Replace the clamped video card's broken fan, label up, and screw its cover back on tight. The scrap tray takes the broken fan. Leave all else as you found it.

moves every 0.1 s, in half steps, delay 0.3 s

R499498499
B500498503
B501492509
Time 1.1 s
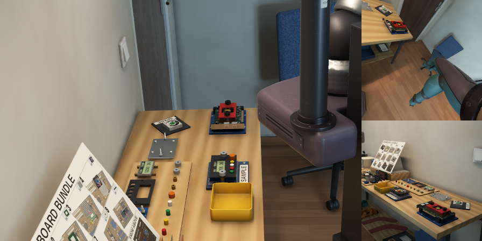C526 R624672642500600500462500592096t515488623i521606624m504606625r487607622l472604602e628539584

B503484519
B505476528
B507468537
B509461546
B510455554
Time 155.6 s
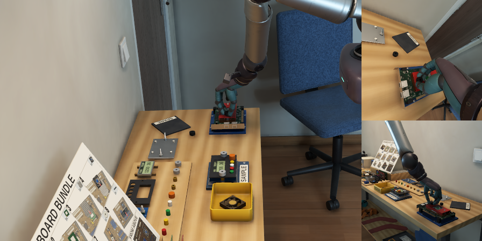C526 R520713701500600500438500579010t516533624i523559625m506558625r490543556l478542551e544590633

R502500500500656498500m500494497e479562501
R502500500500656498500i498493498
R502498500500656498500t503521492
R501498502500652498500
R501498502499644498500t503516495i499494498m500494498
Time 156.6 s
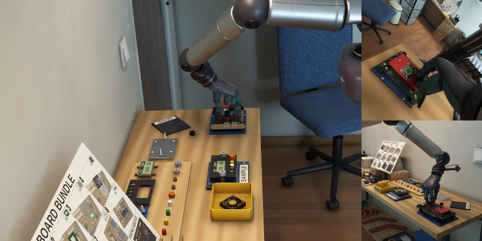C526 R520713701500600501600500509011t514533624i524559625m506560625r490543556l478542551e538608639

R502498499500386500500t501494500i500507500r500498506l501498505
R502498499500362500500t501497500m501504500r500499504l501497505
R502498499500350500500r500499507l501498505
R502496499500346500500l500500503
R502496500502344500500r500499505l500501503
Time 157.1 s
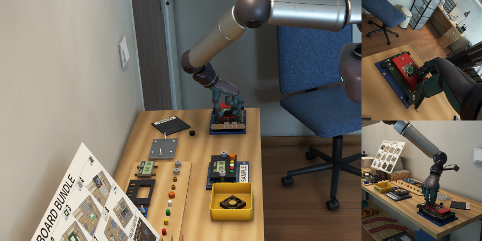C526 R520713701500600500592501540029t515524624i524568625m506569625r490541559l478540554e539607636

R502496499502344500500r500500502l500500502
R502498499502344500500r500500501
R504498499502344500500
R504500499502344500500l501500501e492470583
R503500497500344500500e488488602
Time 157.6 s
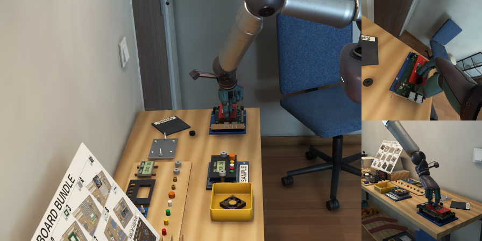C526 R520713701500600499507501600030t515524624i524569625m507569625r490540566l478539559e545595621

R503500495498344501500
R503500495498344501500e486518618
R507498498498344501500e487534612
R506498499498344501500
R508500502496344499500e488556590
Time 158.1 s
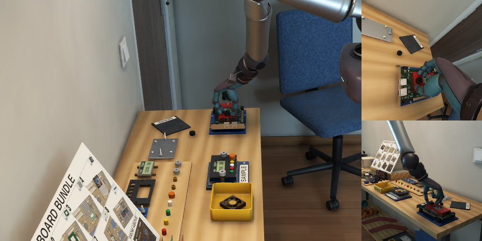C526 R520713701501600501413500550030t515524624i524569625m507569625r490540566l479539560e544589637

R508500502496344499500e489564571
R507500504498344500500e489570555
R507498504498344500500
R505498503499344498500i500501500
R503498503499346498500t500507499i499498500m500497500r500500499l500500499
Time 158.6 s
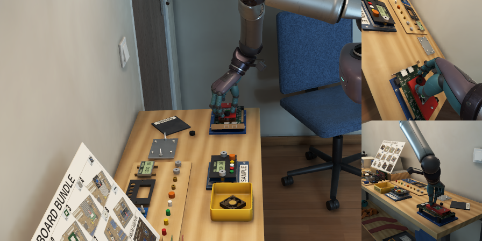C526 R520713701500600501417500444030t515524624i524569625m507569625r490540566l479539560e541598656

R503500503500346498500t500504500i500497500m500496500r500500501l500499500
R501500502500350500500t500507499i499497500r500500499l500500499
R500500500498356500500t500502500i500497500m500496500r500500501l500500501
R500498500499378498500t500503500i500496500m500496500
R500498500500406498500i500496500m500495500
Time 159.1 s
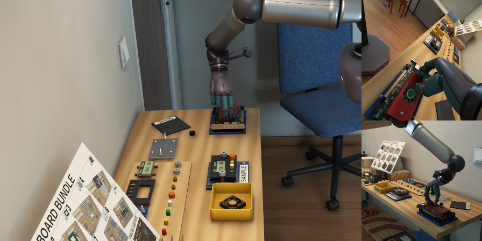C526 R520713701500600501514501401023t515529624i524567625m507566625r490540566l479539559e539612660

R500498500500442500500t500502500i500496500m500495500
Rt500503500i500496500m500501500l500500499
R502498500500490500500t499500500
Rt500507498i499497499m499495498r500500498
Rt501514495i499494497m499489496r500500497l501500497
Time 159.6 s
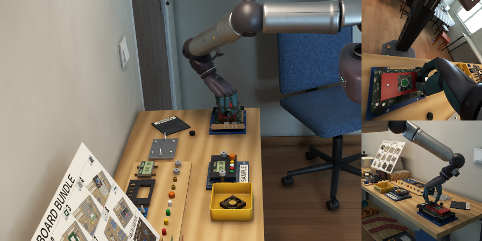C526 R520713701500600500577500436015t516532624i524561625m507562626r490540567l479539560e537618652

Rt501510497i499496498m500493498r500500497
Rt501511497i499496499m500493498r500500497
Rt501513495i499494498m500493497r500500497l501500497
Rt501515495m500492497r500500497
R502498499i499493498m500490496r500500497
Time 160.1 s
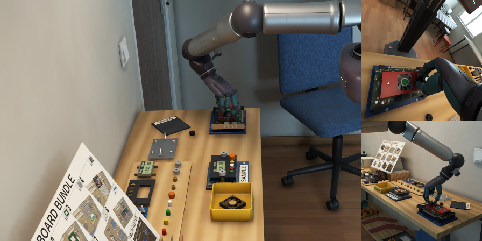C526 R520713701500600500578500438012t516534624i523560625m506561625r490540564l479539557e537619651

Rt501515495r500500497l500500498
Rl500500498
hold
Rr500501498l500501499
hold
R502498500500512500500
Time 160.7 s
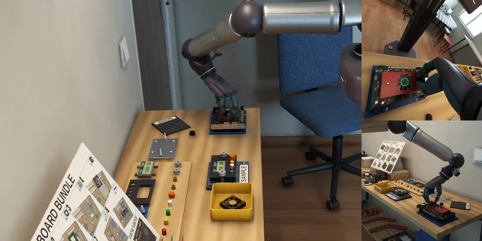C526 R520713701500600500578500438011t516534624i523559625m507561625r490540559l479539553e537619651

R502498500500534500500t500516495r499501499l500501499
R502498500500566500500
R502500500500600500500
R502498500500606500500r500502499l500501499
R502498500500588502500
R502498500500562502500
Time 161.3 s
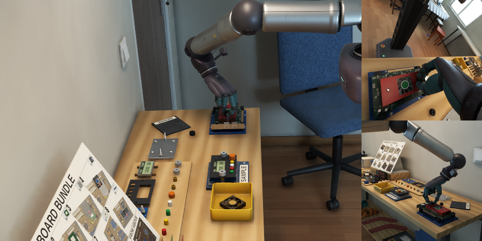C526 R520713701500600500562500421011t515534624i524559625m507561625r490541557l478541551e538618654

R502498500500548502500
R502498500500542500500
R502498500500542500500
R502498500500554500500
R502498499500580500500
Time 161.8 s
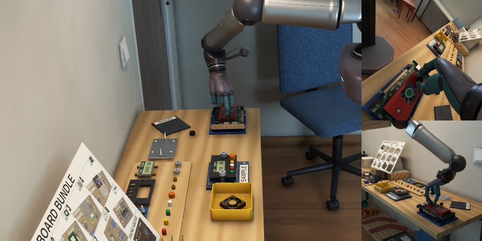C526 R520713701500600500511500401011t515534624i524559625m507561625r490543556l478542550e539613660

R502498499500604500500
R502498499500618500500t502516495e506454485
R502498499500622500500
R502498499502622500500t503518493i499493497m499489495
R502498499502622500500t503521492i498491497m499488495
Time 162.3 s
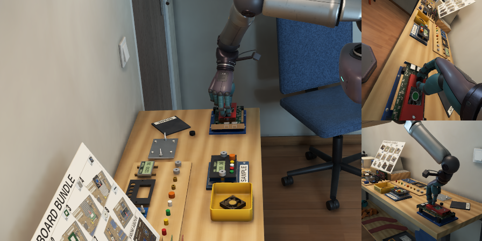C526 R520713701500600500459500409011t515534624i524559625m507561625r490543556l478542550e540607661

R502498499502622500500t503523490i498490496m499488494
R502498499500624500500e508456440
R502498499500624500500
R502498499500620500500
R502498499502612500500
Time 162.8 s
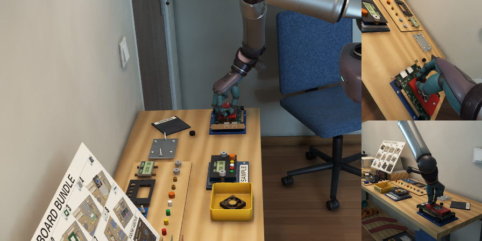C526 R520713701500600500403500474010t516534624i524559625m507560625r490543556l478542550e542596655

R504498499502592500500
R504498499502564500500
R504498501500542500500
R502498500500528500500e503500472
R502498500500522500500
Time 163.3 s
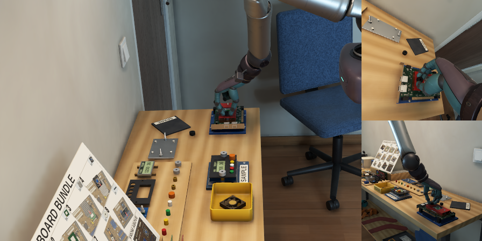C526 R521713701500600500414500551010t515535623i524559625m507561625r490543556l478542550e544589641

R502498500500520500500
R502498500500528500500t503519493i498491497m499488495
R502498500500542498500t503521492i498489496m499487494
R502498500500556498500
R502498500500564498500t502515495i498493497m499491496
